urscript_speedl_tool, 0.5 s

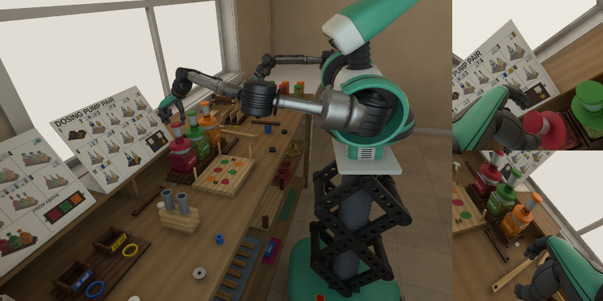R 72 460 1304, 1 100 1, -100 1 4, 54, tips 15 12 124, 23 81 125, 7 82 125, -10 40 66, -21 39 60. L -255 407 1021, 1 100 3, 94 1 -34, 55, tips 15 -10 124, 23 -81 126, 6 -81 126, -10 -41 60, -22 -40 54. Base. Camera 670, -5 48 87, 99 10 0

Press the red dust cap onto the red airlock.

speedl(in_tool([0.000, 0.000, 0.000, 0.00, 0.00, 0.00]), a=5) # right
rq_move(110) # right
set_thumb([0.000, 0.000, 0.000]) # right
set_index([0.000, 0.000, 0.000]) # right
set_middle([0.000, 0.000, 0.000]) # right
set_ring([0.000, 0.000, 0.000]) # right
set_little([0.000, 0.000, 0.000]) # right
speedl(in_tool([-0.099, 0.097, -0.029, -0.01, -0.01, -0.02]), a=5) # left
rq_move(111) # left
set_thumb([0.000, 0.000, 0.000]) # left
set_index([0.000, 0.000, 0.000]) # left
set_middle([0.000, 0.000, 0.000]) # left
set_ring([0.000, 0.003, 0.010]) # left
set_little([-0.001, 0.000, 0.008]) # left
set_base([0.000, 0.000, 0.000])
